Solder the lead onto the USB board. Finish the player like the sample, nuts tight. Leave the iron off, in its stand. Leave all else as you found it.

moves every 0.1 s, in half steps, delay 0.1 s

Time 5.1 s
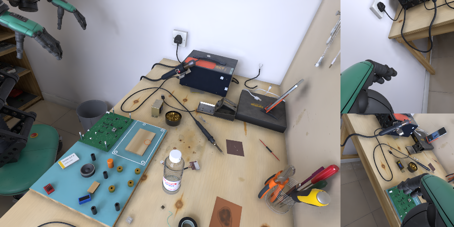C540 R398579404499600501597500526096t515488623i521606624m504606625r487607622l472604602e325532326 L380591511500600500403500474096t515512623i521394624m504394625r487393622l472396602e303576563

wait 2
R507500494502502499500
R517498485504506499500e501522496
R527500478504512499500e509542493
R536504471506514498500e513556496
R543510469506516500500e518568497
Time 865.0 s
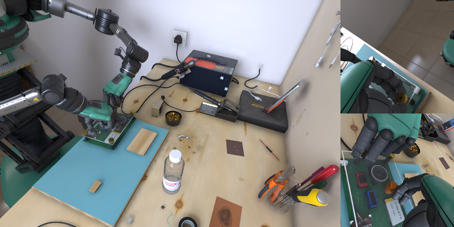C540 R452627370500600500589500546047t515517624i524579625m506578625r490541565l478540558e354598332 L455627401500600500578500563007t514464624i524439625m506445624r490457556l478458551e434573484

hold
hold
L500500500500500500500
hold
Lt504485494i497511496
hold
L500500500
Lm500504499
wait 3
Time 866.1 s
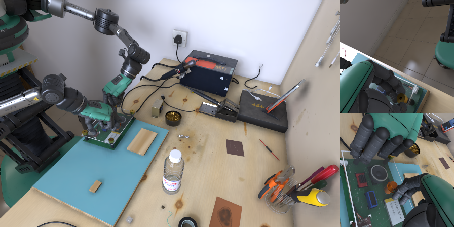C540 R452627370500600500589500546047t515517624i524579625m506578625r490541565l478540558e354598332 L455627401500600499580500560010t514466624i524438625m506444625r490457556l478458551e434572483

Lt502492497i499505498m500502499
Lt499500500i500501500m500500499
Lt500501500i500499500m500499500
Lt500501500i500498500m500498500
L502500499t501501500i500498500m500498500
Lt500502500i500497500m500497500
Lt500503500i500497500m500496500
Li500498500m500496500
Li500501500
Lm500496500r500502502l500501501
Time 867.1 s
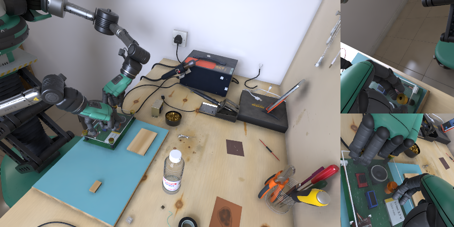C540 R452627370500600500589500546047t515517624i524579625m506578625r490541565l478540558e354598332 L455627401500600499580500560017t514469624i524435625m506439625r490457556l478458551e434572483

L502500499502478499500t501501500r501503504l501502505
L502500499502440499500r500502506l500502504
L501498502501408502500l501502504
L501498502499396502500l501501504
L500498500498398501500r500500502l501500504e482484576
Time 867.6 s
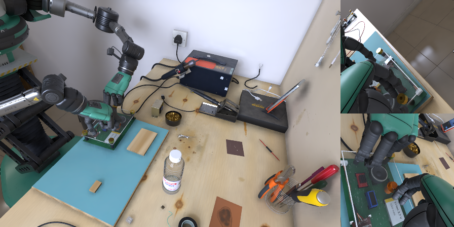C540 R452627370500600500589500546047t515517624i524579625m506578625r490541565l478540558e354598332 L455626401500600501537499593019t515470624i524436625m506436625r490460562l479461556e431573497

L499500498498402501500r500500502
L498500499499404502500r500500502l500500502e482506540
L498502499501400502500r500500502e477538521
L499502498501396502500r500500502
L503500497500394500500
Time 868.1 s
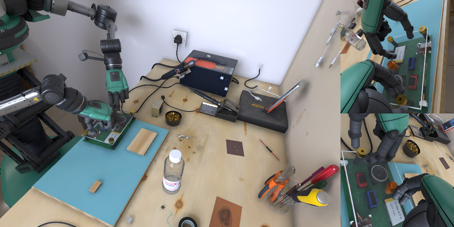C540 R452627370500600500589500546047t515517624i524579625m506578625r490541565l478540558e354598332 L454626401499600501453499588019t515470624i524436625m506436625r490460565l479461560e426576506

L503500497500408500500
L501500498500446500500
hold
L502502499
L502502499502500499500t500501500i500504500m500503500
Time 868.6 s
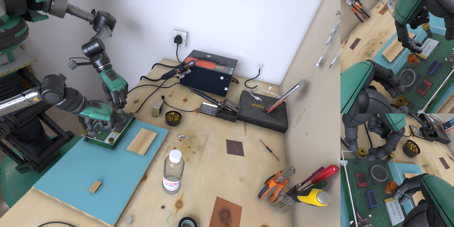C540 R452627370500600500589500546047t515517624i524579625m506578625r490541565l478540558e354598332 L455626401500600499421500562020t515471624i524436625m506436625r490460566l479461560e426580502

Li500505500
Li500505500m500504500
Li500505500m500504500
Li500505500
Li500505500m500504501
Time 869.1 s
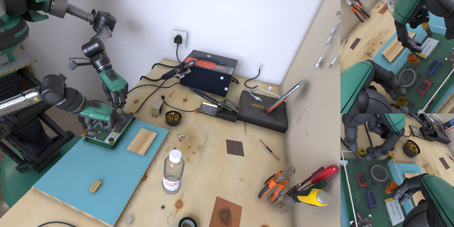C540 R452627370500600500589500546047t515517624i524579625m506578625r490541565l478540558e354598332 L455626401500600500421500561014t515472624i524443626m506441625r490460566l479461560e426580502

Li500500499m500504500
Li500500499m500505500
Lm500505500
Lt500495499i499504499m500502499
Lt501490498i499506498m500503497r500500497l501500497
Lt501489497i499507498m500504496
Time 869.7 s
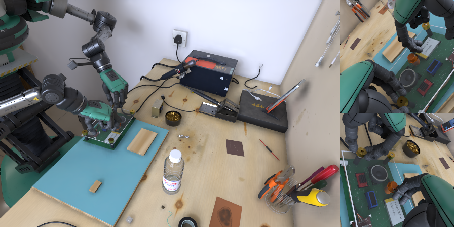C540 R452627370500600500589500546047t515517624i524579625m506578625r490541565l478540558e354598332 L455626401500600500421500561011t515471624i524444625m506445626r490460566l479461560e426580502

L500500500500516500500t501489497r500500497
L500500500500552500500r500500497l501500497
L500500500500586500500i498507498m499505498
L500500500500598500500t501489497i498508497r500500497l500500498
L502500501500600500500t501487496i497510496m499507497r500500497l500500498
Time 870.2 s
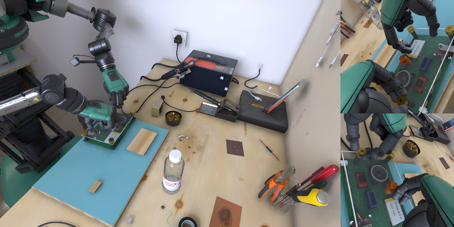C540 R452627370500600500589500546047t515517624i524579625m506578625r490541565l478540558e354598332 L455626401500600501444499583009t515469623i525444626m506445624r490460561l479461555e426577505

L502500501500600500500t501486496l500500498
L502500501498600501500t501487496i497511496r500499498l500499498
L502500501498602501500r500499498
L502500501500604500500l500499499
L502500501500606500500
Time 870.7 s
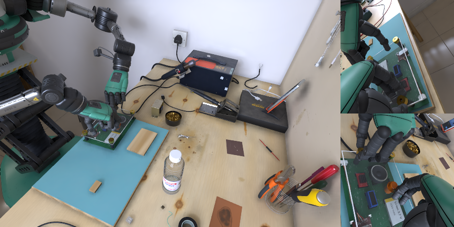C540 R452627370500600500589500546047t515517624i524579625m506578625r490541565l478540558e354598332 L454626401500600500537500593008t515468623i524443626m505446624r490460557l479460552e430576495

L501500502500598500500i497512495r500499499l500499499
L501500502500562500500
hold
L503500503502504499500t500490497i498511496m501504498r499498499l500499499
Lt500488497m501505498
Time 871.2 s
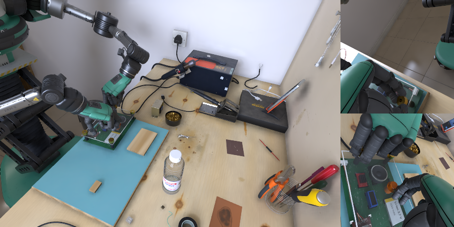C540 R452627370500600500589500546047t515517624i524579625m506578625r490541565l478540558e354598332 L454626401500600499580500560008t515468623i523443625m505446625r490459556l478459551e433576484

Lt500491497i499508497m500504498r500499500
Lt501497499i499502499m499502499r500501501l500501501
Lt501501500i499499500m499500500
Lt501502500i499499500m500499500r500501500
Lt501502500i500499500m500499499
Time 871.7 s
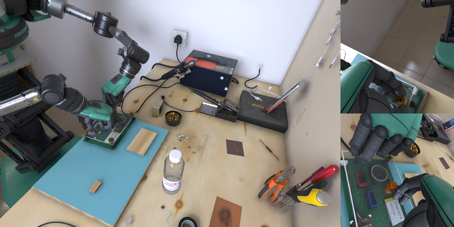C540 R452627370500600500589500546047t515517624i524579625m506578625r490541565l478540558e354598332 L454626401500600500580500560011t515469624i523441626m505444625r490458557l478459551e433576484

Lt500503500i500498500m500499499
Li500498499m500498499
L502500499t500500499i499498499
Lt500498500
hold
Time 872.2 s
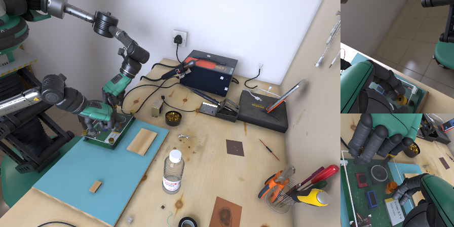C540 R452627370500600500589500546047t515517624i524579625m506578625r490541565l478540558e354598332 L455626401501600500580500560016t515471623i523438625m505440625r490459556l478459552e433575484

L500500500500492500500e501494510
L502500499500456500500e495496543
L504500499501418502500
L502502501501398502500i501501500
L502500499500396500500
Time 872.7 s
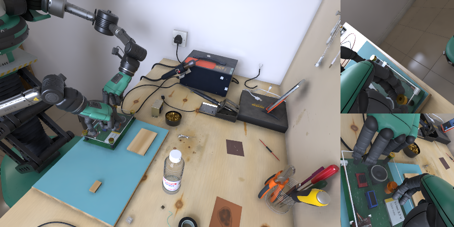C540 R452627370500600500589500546047t515517624i524579625m506578625r490541565l478540558e354598332 L455626401500600501552499585015t515469623i523437625m505440624r490459556l478459552e431575495

L501500498498398501500m500501500
L501500498498400501500i500502500
L499502498499400502500e481514530
L499502498501400502500
L501502498500398500500i499501500
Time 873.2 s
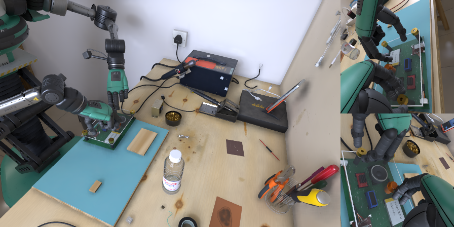C540 R452627370500600500589500546047t515517624i524579625m506578625r490541565l478540558e354598332 L455626401500600501476499597014t515469623i524439625m505441624r490459556l478459552e427575505

L503500497500400500500i499500500
L503502497500430500500i500499500
hold
hold
Lt500501501i500502500m501500501r500501509l501502508
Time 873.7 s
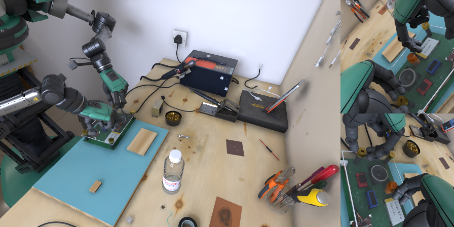C540 R452627370500600500589500546047t515517624i524579625m506578625r490541565l478540558e354598332 L455626401500600500421500562015t515470624i523438625m505441624r490459556l478459552e425581502

L502500499500500500500i500505500m501503501r500501510
hold
Li500505500m500505500
Li500501500m500505500
Lm500505500
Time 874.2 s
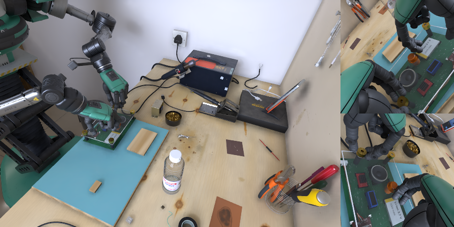C540 R452627370500600500589500546047t515517624i524579625m506578625r490541565l478540558e354598332 L455626401500600500421500562012t515471625i524442626m506445626r490460566l478461559e425581502

Lt501493498i499504498m500502498r500500499
Lt501487497i499507498m500504497r500500497l501500498
L500502500500504500500t501486497i499507498m499504497
L500502500500536500500t501487497i499507498r500500497l501499497
L500502500502574499500m499505497r500500497
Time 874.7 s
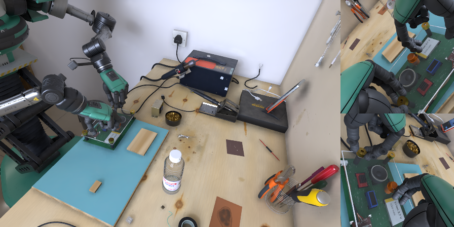C540 R452627370500600500589500546047t515517624i524579625m506578625r490541565l478540558e354598332 L455626401500600500427500568009t515468624i524443626m506446625r490460563l479461557e425581503

L502500499500596500500i498508497m500506497r500500497l501500498
L502500501500602500500t500486496i498510497m500507497r500500497l500500498
L502500501498600501500t500484495i498511496r500500497l500500498
L502500501498600501500l500500498
L502500501500602500500t499486495i497512495m500508496r500499497l500499498
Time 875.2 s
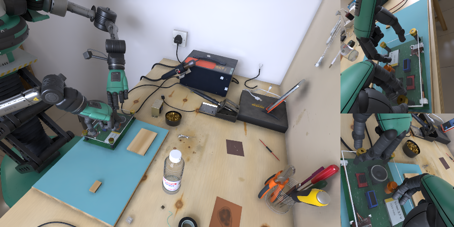C540 R452627370500600500589500546047t515517624i524579625m506578625r490541565l478540558e354598332 L455626401500600501503499600007t516467624i525442626m506446625r490460559l479460554e428576503

L502500501499604498500l500499498
L502500501500606500500
L501500502500606500500
L501500504500578500500i497513495r499499499l500499499
L503500503500538500500
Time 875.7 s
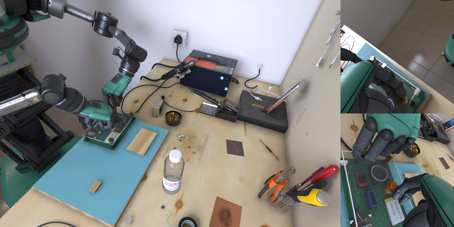C540 R452627370500600500589500546047t515517624i524579625m506578625r490541565l478540558e354598332 L454626401501600499577500564007t516467624i524443626m506446625r490459557l478459552e432576484

hold
hold
L502500499500500500500
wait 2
L502500501
hold
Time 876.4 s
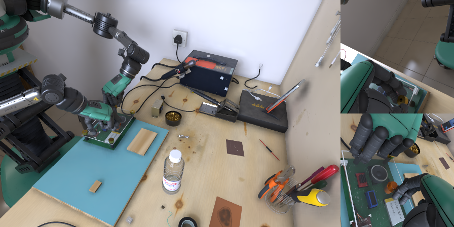C540 R452627370500600500589500546047t515517624i524579625m506578625r490541565l478540558e354598332 L454626401501600499580500560007t516467624i524443626m506447625r490458556l478458551e433576483

L502500499
Lm499507496r500499500
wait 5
Lt498485495m500506497
Lt499490497i498509497m500504498
Lt500497499i499503499m500501499
Lt500501500i500499500m500499500
Lt500501500i500499500m500499500
Lt500502500i500499500m500499500
Lt500502500i500498500m500498500
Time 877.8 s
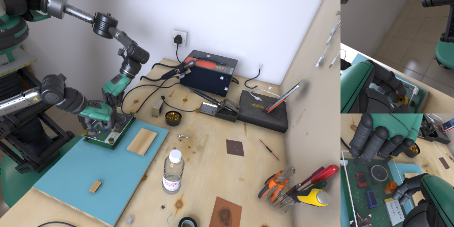C540 R452627370500600500589500546047t515517624i524579625m506578625r490541565l478540558e354598332 L454626401501600499580500560012t516470624i525440626m505444625r490457556l478458551e433576483

Lt500504500i499494499m500493500r500501502l500501501
Lt500502500i499494499m500490500l501502503
Lt499500500i499497499m500493500r500502506l501502506
L499502498m501497500r500501504l500500504
L500502500501490502500i500501500m501500500l500500502
L502500501502454501500t500499500r500500502l500500502
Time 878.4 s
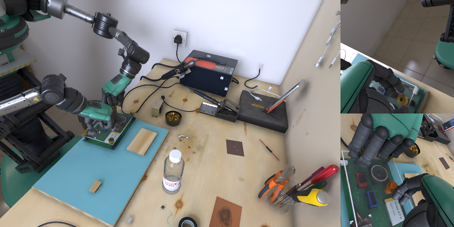C540 R452627370500600500589500546047t515517624i524579625m506578625r490541565l478540558e354598332 L454626401501600499580500560021t515471624i523435625m506435625r490459562l478460556e432577483

L505500505502418501500
L505500505500400500500r500500502
L502500501500396500500r500500502l501500501
L501500498500398500500r500500502l501500501e481488567
L499502498499400502500r500500502
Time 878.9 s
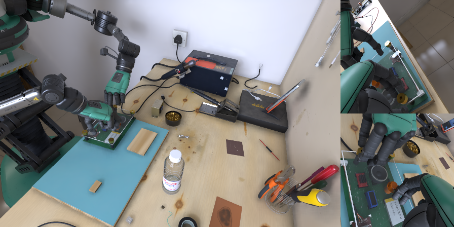C540 R452627370500600500589500546047t515517624i524579625m506578625r490541565l478540558e354598332 L455626401501600501518499598020t515471624i524436625m507435625r490460564l479460558e428577502

L499500498498402501500l500501501
L499500498499400502500
L501502498501398502500
L503502497500400500500
L503502497500430500500
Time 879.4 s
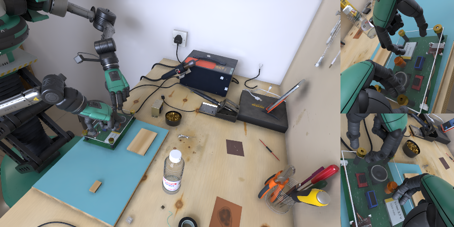C540 R452627370500600500589500546047t515517624i524579625m506578625r490541565l478540558e354598332 L455626401499600500437499577020t515471624i524436625m507435625r490460566l478461560e425580504

hold
L502500499502494499500
Li500501500m500502500
Li500504500m500505500
L502502499m500505500
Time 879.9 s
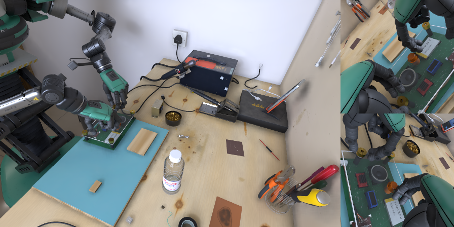C540 R452627370500600500589500546047t515517624i524579625m506578625r490541565l478540558e354598332 L455626401500600500421500562019t515471624i524436625m507436625r490460566l478461560e425582502

Li500504500m500505500
Li500504500m500505500
Li500504500m500505500
Li500505500m500505500
Li500500499m500505500
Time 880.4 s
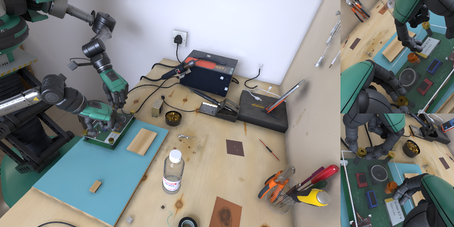C540 R452627370500600500589500546047t515517624i524579625m506578625r490541565l478540558e354598332 L455626401500600500421500562012t515471624i524442626m507445626r490460566l478461560e425582502

Lt501494499i499502499m500502499
Lt501487497i499505498m499504497r500500497l501499498
L500500500500504500500
L500500500500536500500i499506498m499505497r500500497l501500497
L500500500500574500500t501489497i499507498m500505498r500500497l501500497
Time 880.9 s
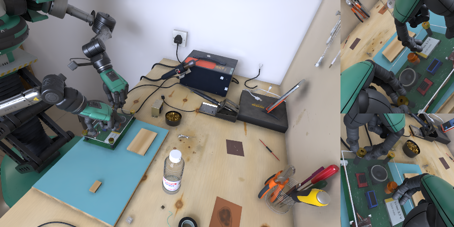C540 R452627370500600500589500546047t515517624i524579625m506578625r490541565l478540558e354598332 L455626401500600500423500564009t515468624i524442625m506446625r490460564l479460558e425581503

L502500499500596500500t501488497i498508498m500506498
L502500499500602500500t501486496i498510497m500507497r500500497l500500498
L502500499500600500500t501485495i498512496r500500497l500500498
L500500500498600501500l500500498
L501500502498602501500t501485495i497514495m500506498r500499497l500499498
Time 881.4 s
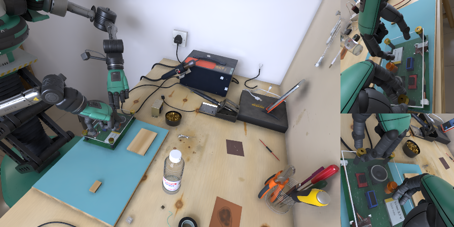C540 R452627370500600500589500546047t515517624i524579625m506578625r490541565l478540558e354598332 L455627401501600501494499600006t515466624i525441626m506449624r490460559l479461554e428576503

L501500502500604500500i496515495l500499498
L501500502500606500500
L499502502500606500500
L499500504500578500500i496516494r499499499l500499499
L500500506502538501500e509488466
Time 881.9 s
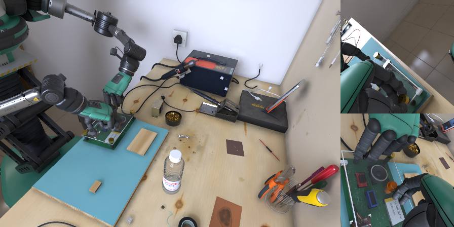C540 R452627370500600500589500546047t515517624i524579625m506578625r490541565l478540558e354598332 L455626400501600499574500567005t515466624i525441627m507449625r490459557l479459552e432577484

hold
Li497515494m499505497r500498499
L501500502500500500500
hold
hold
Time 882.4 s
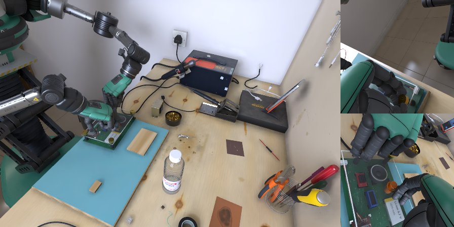C540 R452627370500600500589500546047t515517624i524579625m506578625r490541565l478540558e354598332 L455626401500600499580501560005t515466624i524442626m506450625r490457556l478459551e433576483

L502500501
hold
L502500499500500500500
Li497515494m500504498
hold
hold
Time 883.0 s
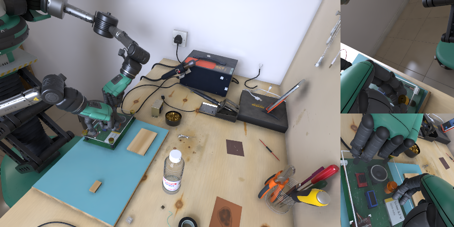C540 R452627370500600500589500546047t515517624i524579625m506578625r490541565l478540558e354598332 L455626400500600498580501560005t514466624i525442626m506450625r490457555l478459551e433576483

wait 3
Lt503485495m499503498
Lt502489497i497511496m500502499
Lt501497499i499503499m500501500
Lt500501500i500499500m501500500
Lt500501500i500499500m500499500
Lt500502500i500498500m500498500
Lt500502500i500498500m500498500
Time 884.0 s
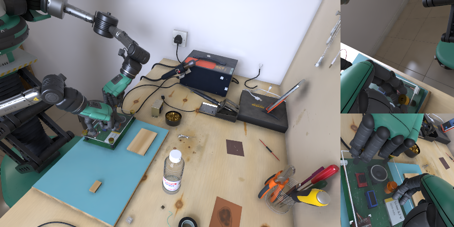C540 R452627370500600500589500546047t515517624i524579625m506578625r490541565l478540558e354598332 L455626400500600498580501560010t514468624i526440626m506447625r490457555l478459551e433576483

Lt500506500i500494499m500491499r500501502l500501501
Lt500503500i499495499m500487499r500502504l500501504
Lt501501500i498497499m500486499r500503505l500501503
Lt501498500m500495501r500501506l501501505
Li499501500m500500501
Lr500499503l500500503
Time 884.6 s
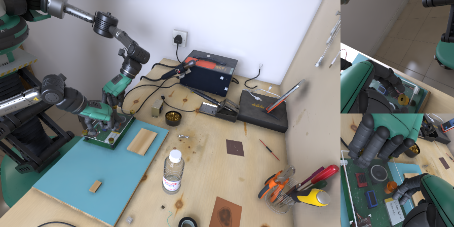C540 R452627370500600500589500546047t515517624i524579625m506578625r490541565l478540558e354598332 L455626400500600499580501560022t515471624i524435625m507433625r490459562l478460556e433576483

Lm500502500r500500502l500500502
Lr500500502
hold
Lr500501501l501500501
Lr500501501
L499502498502500499500
hold
L502500499502500499500
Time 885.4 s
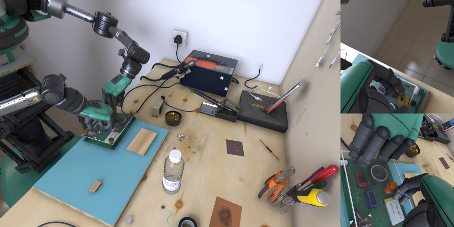C540 R452627370500600500589500546047t515517624i524579625m506578625r490541565l478540558e354598332 L454627400500600499580500560020t515471624i524436625m506436625r490460566l479460559e433576483

L502500499
hold
hold
L502500501501474502500
L504500507501436502500
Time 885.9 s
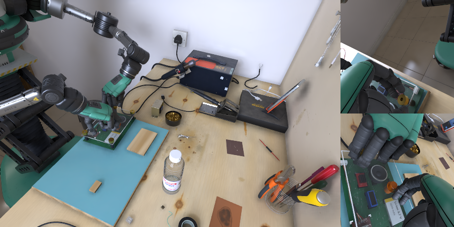C540 R452627370500600500589500546047t515517624i524579625m506578625r490541565l478540558e354598332 L455626400500600500576500565020t515471624i524436625m506436625r490460566l479460559e433576484

L505502509500406500500
L504502505500396500500
L502500499500396500500e479488574
L501500498499400502500
L499500496499400502500e480506541
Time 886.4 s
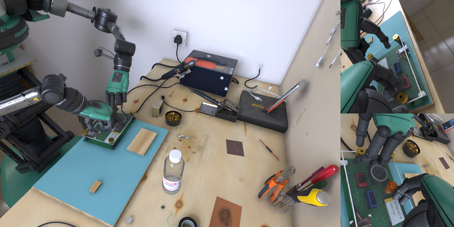C540 R452627370500600500589500546047t515517624i524579625m506578625r490541565l478540558e354597332 L455627402501600501501499600020t515471624i524435625m506436625r490460566l479460559e428575503

L498502499499398502500
L499502498500396500500
L503500497500394500500
L503500497500416500500
L504500499500454500500
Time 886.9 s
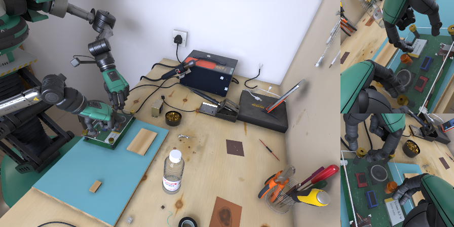C540 R452627370500600500589500546047t515517624i524579625m506578625r490541565l478540558e354598332 L455626401500600499429500570020t515471624i524436625m506436625r490460566l479460559e425580504

hold
hold
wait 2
L498502499
L493504498i500503500m500502500
Lt500500501i500505500m500505500
